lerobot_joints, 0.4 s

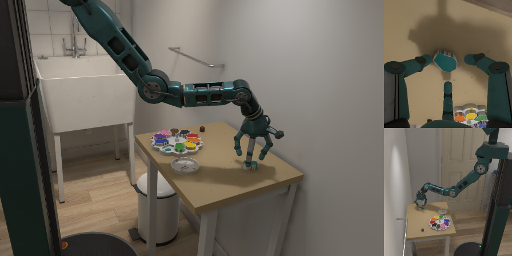R joints 18 33 65 11 -59 163, 606 -148 844, -1 0 -100, -100 5 1, 68, tips 0 -42 152, 37 21 153, -37 21 153. Torso joints 708. Base. Camera 127 -958 1344, 28 87 -41, 96 -28 7
{"j1.pos": 17.6, "j2.pos": 33.0, "j3.pos": 64.7, "j4.pos": 10.9, "j5.pos": -59.4, "j6.pos": 162.8, "grip.pos": 46, "thumb_x.pos": 0.0, "thumb_y.pos": -42.1, "thumb_z.pos": 152.3, "index_x.pos": 36.7, "index_y.pos": 21.2, "index_z.pos": 152.5, "middle_x.pos": -36.8, "middle_y.pos": 21.3, "middle_z.pos": 152.7, "t1.pos": 707.7, "forward.pos": 0.0, "left.pos": 0.0, "turn_left.pos": 0.0}

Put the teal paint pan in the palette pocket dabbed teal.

{"j1.pos": 17.4, "j2.pos": 33.2, "j3.pos": 60.5, "j4.pos": 11.3, "j5.pos": -55.0, "j6.pos": 162.0, "grip.pos": 46, "thumb_x.pos": 0.0, "thumb_y.pos": -42.2, "thumb_z.pos": 152.0, "index_x.pos": 36.7, "index_y.pos": 21.3, "index_z.pos": 152.5, "middle_x.pos": -36.5, "middle_y.pos": 21.0, "middle_z.pos": 152.7, "t1.pos": 707.7, "forward.pos": 0.0, "left.pos": 0.0, "turn_left.pos": 0.0}
